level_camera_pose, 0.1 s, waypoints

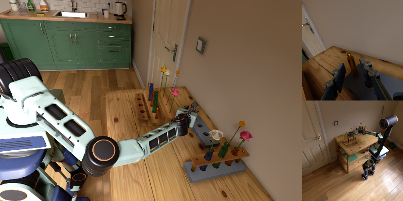R 284 576 746, 43 31 85, 89 0 -45, 40. Base. Camera 1491, 5 58 81, 100 -9 0
R571644436543531585589500455040 B500500500

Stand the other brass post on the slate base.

R570643433543532585589499455040
